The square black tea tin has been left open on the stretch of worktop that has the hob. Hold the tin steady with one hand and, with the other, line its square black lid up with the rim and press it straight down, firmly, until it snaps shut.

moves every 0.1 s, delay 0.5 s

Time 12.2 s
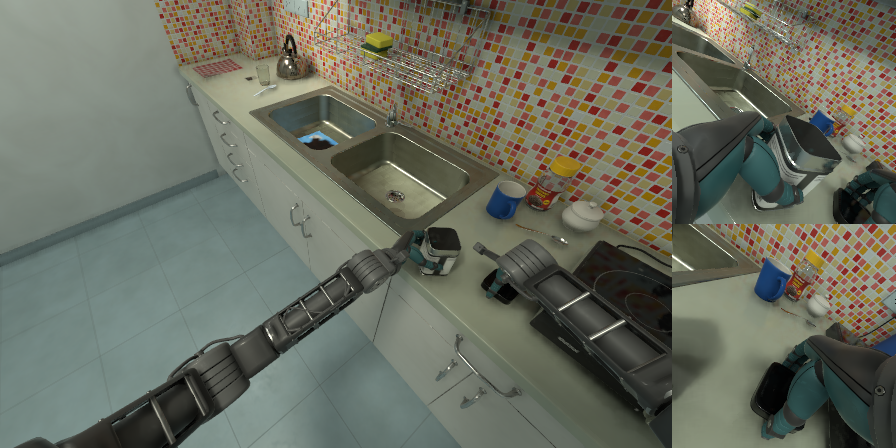C548 R608655337500600500579500561082t515496624i521594625m504593625r487591622e596584234 L566648353590542495495500400069t516494625i521411626m504410625r488411622e447638279

R477468509500481500500m500495500
R476470510500481501500m500495500 Lt501477498i500513500m500507499
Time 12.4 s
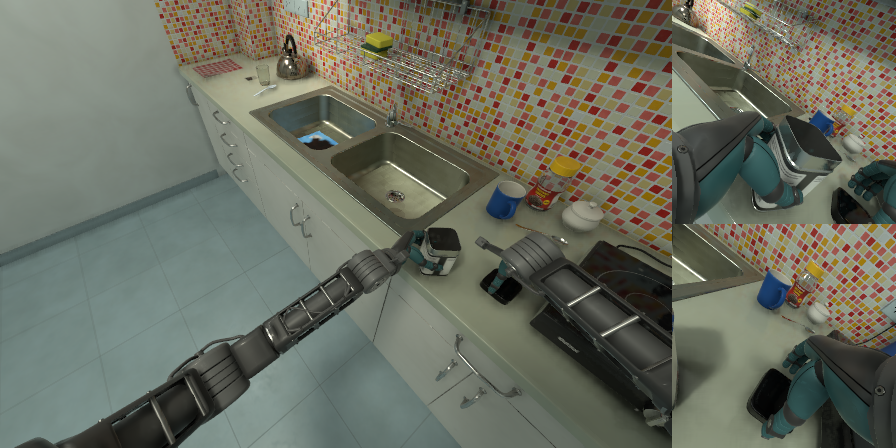C548 R606649338500600500575500566081t515496624i521594625m504590625r488591622e597580233 L566648353590542495495500400069t515495624i521411625m504410625r487410622e447638279

R472475512500481501500m500495500 Lt500478498
R468483513500482500500m500495500
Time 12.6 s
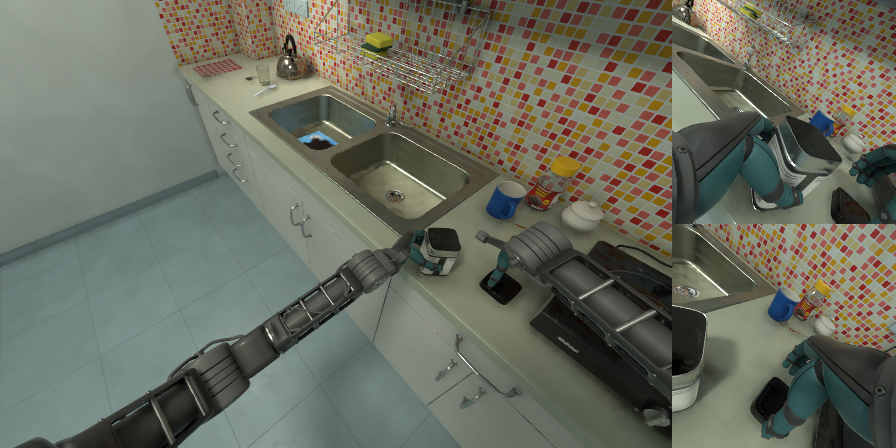C548 R598641342500600500565500576079t515496624i521594625m504587625r488591622e596577234 L563648354591542496496500400070t515495624i521411625m504410625r487410622e445638279

R463490514500482500500m500495500
R459496516500481500500m500495500
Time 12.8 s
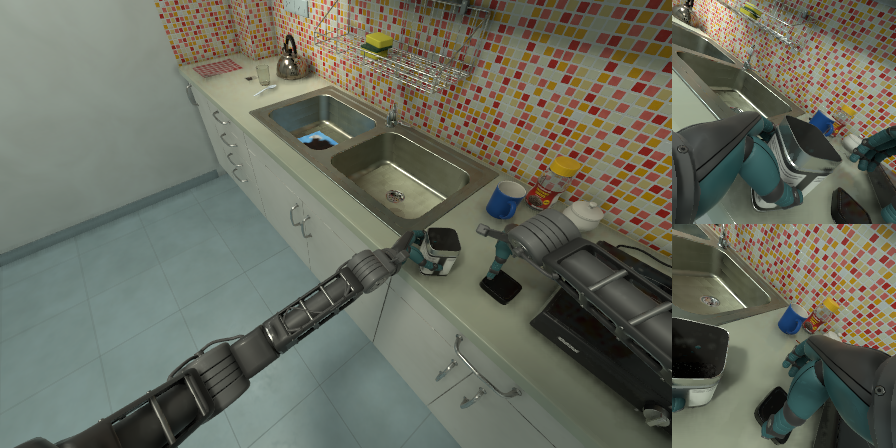C548 R593634344501600500554500584078t515496624i521594625m504584625r488591622e597574234 L563648355591542497496500400069t515494624i521411625m504410625r487410622e445638279

R464500515500484500500m500495500 L500500500t501480499i499511500m500506500
R474501510500489500500m500495500
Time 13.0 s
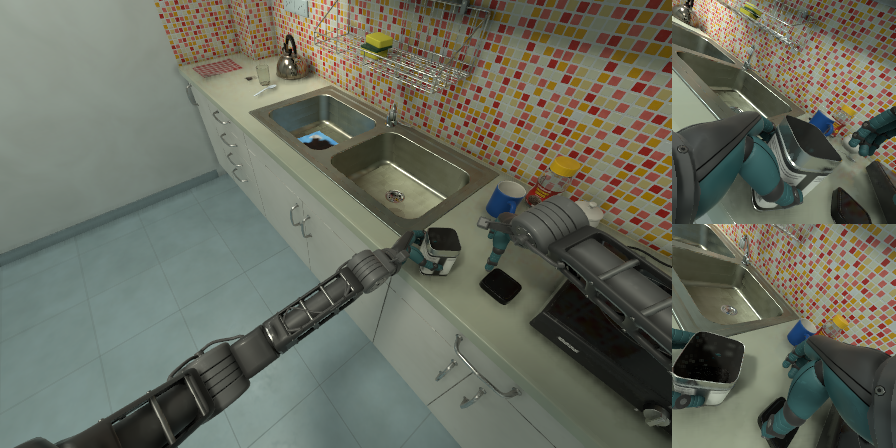C548 R588627346500600500541500591076t515496624i521594625m504581625r488591622e596572235 L563648354591542497496500400069t515494625i521411625m504410625r487410621e445638279

R486500506501494500500m500495500 Lt501481499m500505500
Rm500495500 Lt501480499m500506500
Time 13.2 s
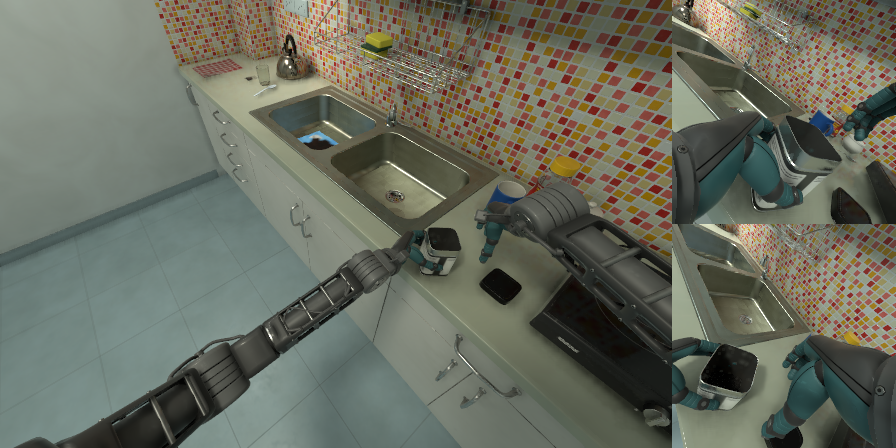C548 R581623349500600500528500596075t515496624i521594625m504578625r488591622e594571236 L563648355591542497496500400069t515494625i521411625m504411625r487410621e445638279

Rm500495500 Lt500479499
Rm500495500 Li500512500
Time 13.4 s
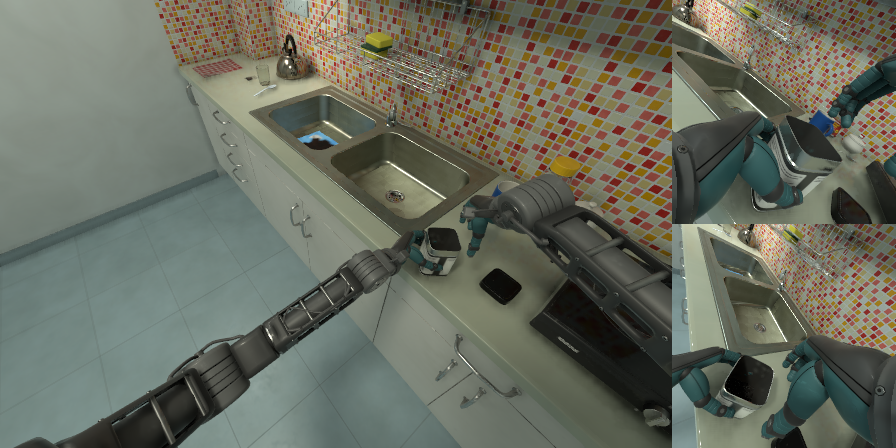C548 R576622351500600500516500599073t515496624i521594625m504575625r488591622e592571238 L566648353590542495495500400069t515494625i521411625m504411625r487410621e447638279

Rm500495500 Lt500479498
Rm500495500 Lt501478498
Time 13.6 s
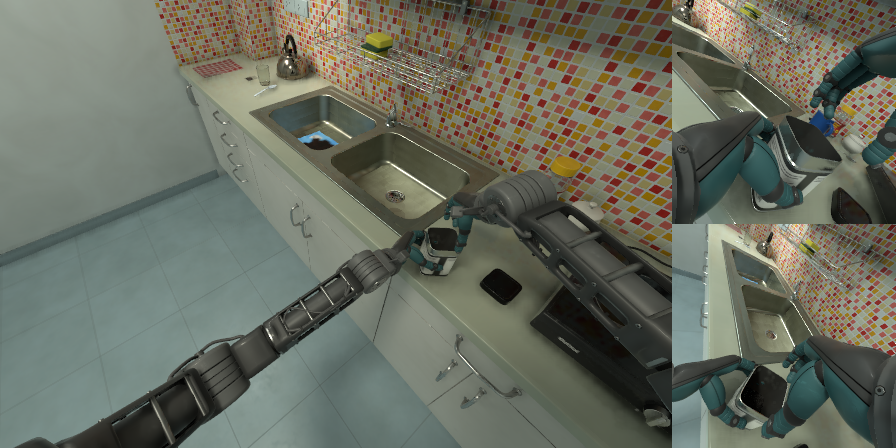C548 R570622353500600500507500600071t515496624i521594625m504572625r488591622e588572240 L566648353590542495495500400069t515494625i521411625m504410625r487410621e447638279

Rm500495500
Rm500495500 Lt500479499
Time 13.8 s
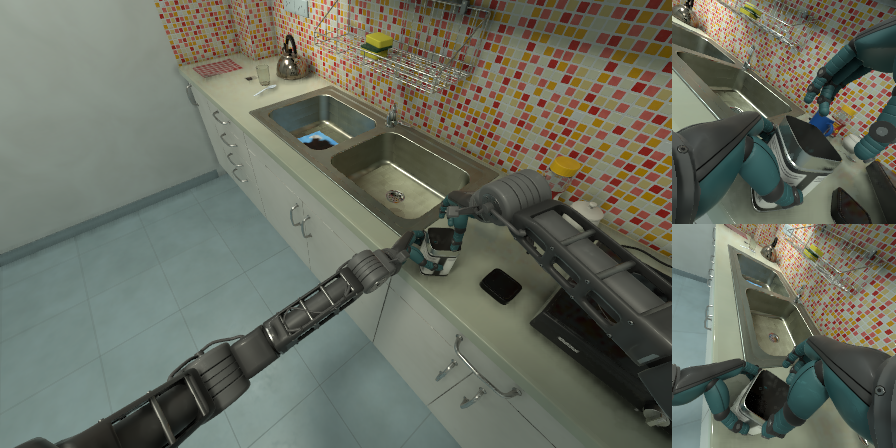C548 R565622355501600500504500600070t515496624i521594625m504569625r488591622e586572243 L563648354591542497496500400069t515494625i521411625m504410625r487410621e445638279

Rm500494500 Lt500481499i500511500
Rm500494500 L501500500t500482499i500510500
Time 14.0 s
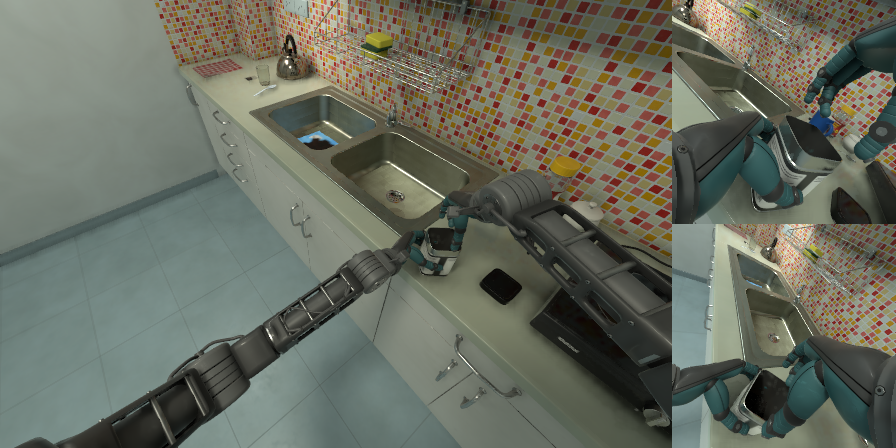C548 R565622355500600500504500600068t515497624i521594625m504566626r488591622e586572243 L563648354591542497496500400069t515494625i521411625m504411625r487410621e445638279

Rm500494500 Lm500505499
Rt500501500i500499500m500499499 Lt500482499
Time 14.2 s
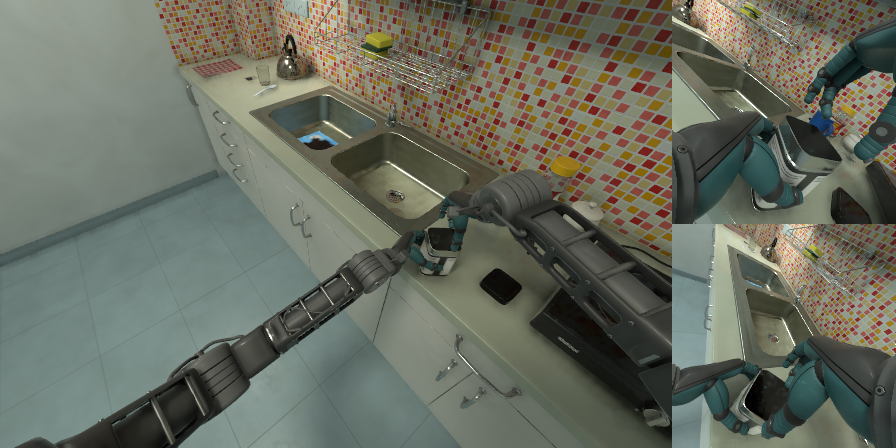C548 R565622355500600500504500600067t515497624i521594625m504562626r488591622e586572243 L563648354591542497496500400069t515494625i521411625m504411625r487410621e445638279

Rt500516502i500490501m500497498r500498500 Lt500483499
R499500500t500504500i500494500m500498500r500495500
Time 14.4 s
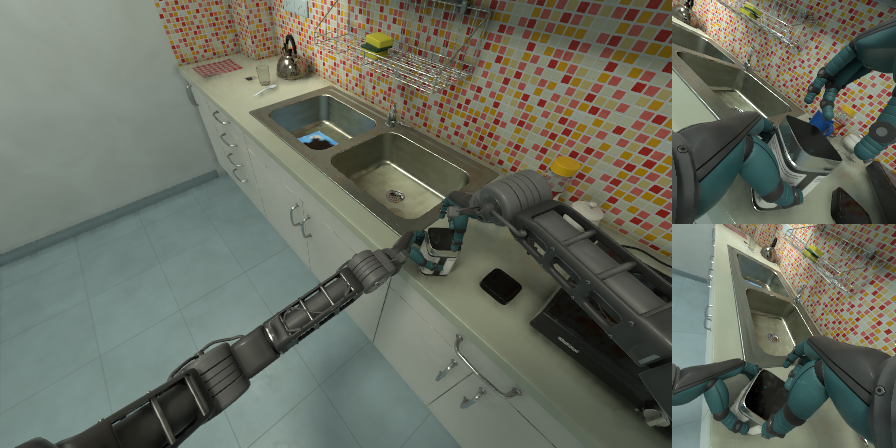C548 R565622355500600500504500600065t515497624i521594625m504559626r488591622e586572243 L563648354591542497496500400069t515494625i521411625m504410625r487410621e445638279

Rt500502500i500495500
Rt500497499i500497500r500495500
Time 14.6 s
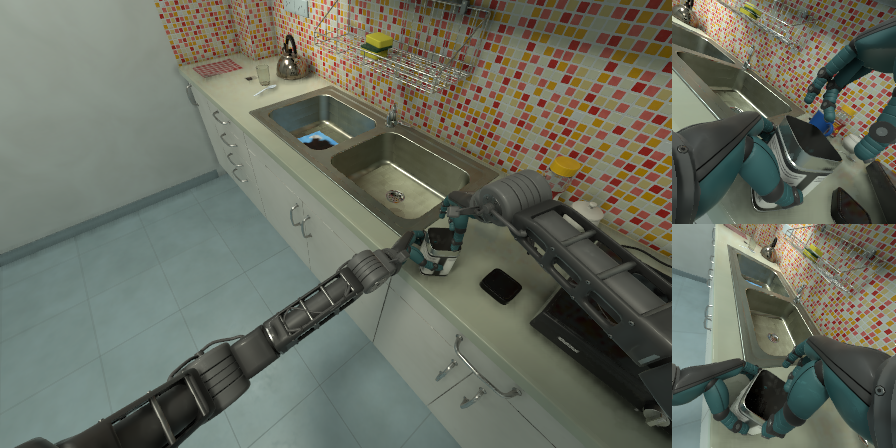C548 R565622355500600500504500600063t515497624i521594625m504556626r488591622e586572243 L563648354591542497496500400069t515495625i521411625m504411625r487410621e445638279

Rt500501499i500495500r500495500 Li500509500
Rr500495500 Lt500484499
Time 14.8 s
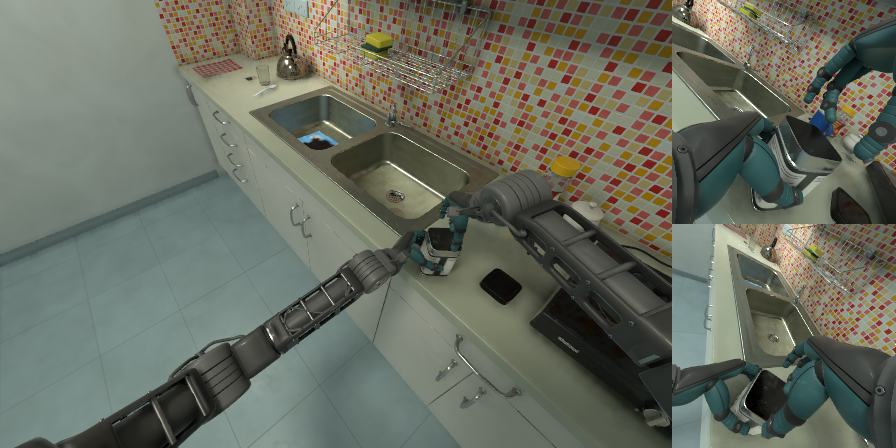C548 R565622355500600500504500600062t515497624i521594625m504553625r488591622e586572243 L563648354591542497496500400069t515495625i521411625m504410625r487410621e445638279

Rt500504500i500496500r500495500 Lm500504500
Rt500506500i500495500r500495500
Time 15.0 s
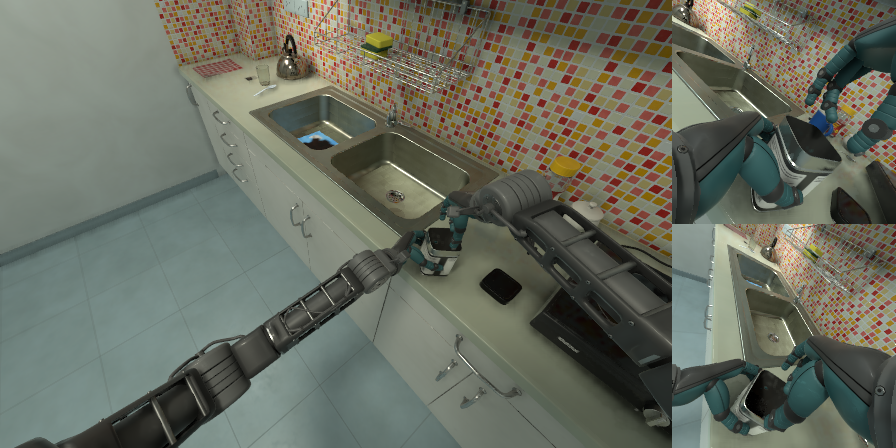C548 R565622355500600500504500600049t515506626i521587626m504552625r488589622e586572243 L563648354591542497496500400069t515495624i521411625m504411625r487411621e445638279

Rt500507500i500495500r500495500
Rt500506500i500495500r500495500 Lt500485500i499508500
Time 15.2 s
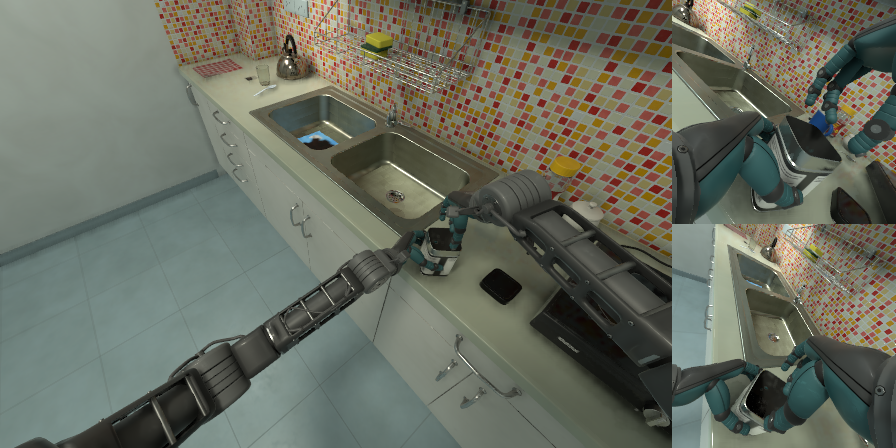C548 R569622354500600500505500600051t515503625i521586626m504551625r488585622e588573241 L567648353590542495495500400069t515495624i521411625m504411625r487411621e448638279

Rt500507500i500495500r500495500
Rt500507500i500495500r500495500 Lt500486500
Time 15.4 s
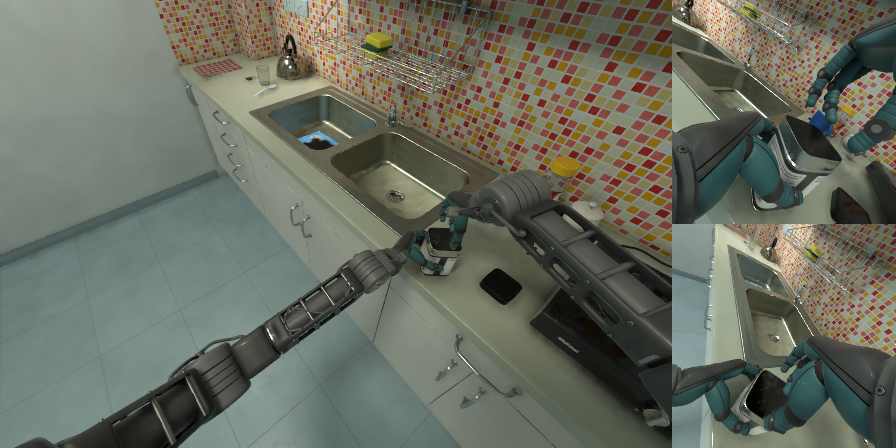C548 R565622355500600500504500600048t515504624i521583626m504551625r488582622e586572243 L563648354591542497496500400069t515495624i521411625m504411625r487411621e445638279

Rt500507500i500494500r500495500 Lt500484500i500508500
Rt500507500i500494500r500495500 Lt500482499i500509500
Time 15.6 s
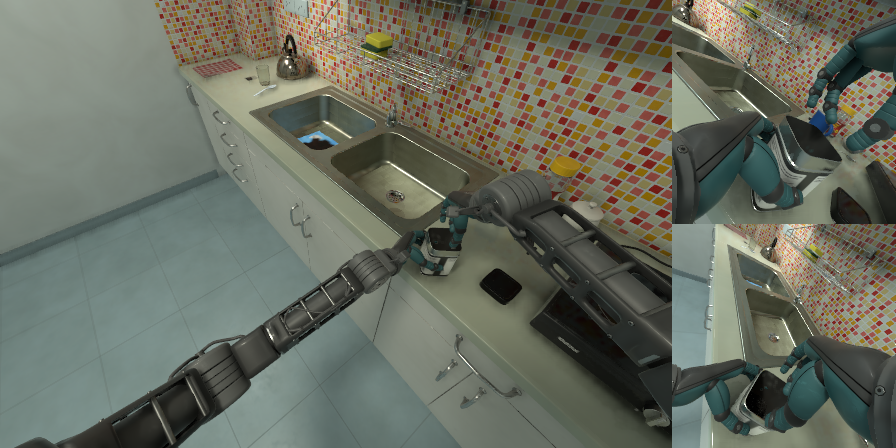C548 R569622354500600500505500600044t515507625i521581626m504551625r488579622e588573241 L567648353590542495495500400069t515495624i521411625m504411625r487411621e448638279

Rt500506500i500494500r500495500 Lt500480499i500510500m500505500r501503500
Rt500506500i500494500r500495500 Lt501479499
